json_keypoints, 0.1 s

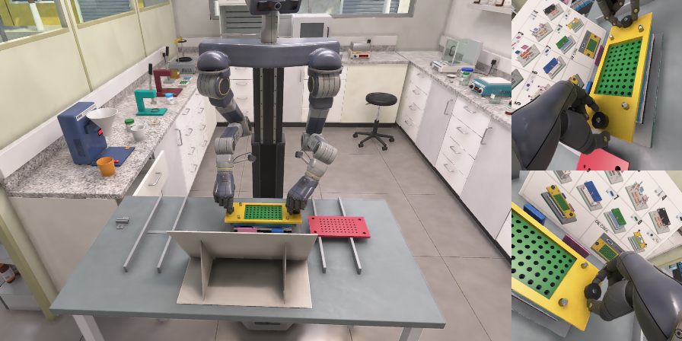R 337 -145 103, 0 -1 -100, 100 4 0, 12, tips 12 28 124, 17 64 125, 6 45 63, -10 43 56, -22 42 51. L 340 106 103, 0 0 -100, -64 77 0, 23, tips 15 -21 124, 15 -74 125, 6 -43 74, -10 -41 66, -21 -39 59. Base. Camera 1283 -4 854, -85 -4 -52, -3 100 -2
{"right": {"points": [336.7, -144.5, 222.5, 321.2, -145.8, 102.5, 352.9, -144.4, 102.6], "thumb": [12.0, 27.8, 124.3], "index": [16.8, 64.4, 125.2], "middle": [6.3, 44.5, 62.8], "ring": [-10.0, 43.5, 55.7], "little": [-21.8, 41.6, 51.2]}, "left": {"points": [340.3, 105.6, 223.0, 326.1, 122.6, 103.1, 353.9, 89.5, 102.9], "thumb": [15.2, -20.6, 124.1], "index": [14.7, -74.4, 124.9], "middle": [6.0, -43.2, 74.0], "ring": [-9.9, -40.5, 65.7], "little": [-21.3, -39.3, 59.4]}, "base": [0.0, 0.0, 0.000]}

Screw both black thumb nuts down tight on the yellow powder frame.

{"right": {"points": [337.4, -143.9, 222.7, 327.7, -144.8, 102.7, 347.7, -144.1, 102.7], "thumb": [24.6, 48.8, 118.2], "index": [17.6, 50.4, 120.8], "middle": [6.3, 44.6, 62.7], "ring": [-10.1, 43.7, 55.5], "little": [-21.1, 40.7, 51.9]}, "left": {"points": [340.6, 105.0, 223.4, 321.7, 116.4, 103.4, 359.3, 94.9, 103.3], "thumb": [15.0, -20.4, 124.1], "index": [14.6, -74.0, 125.3], "middle": [5.9, -43.4, 74.4], "ring": [-9.9, -40.6, 65.5], "little": [-21.1, -39.4, 59.5]}}
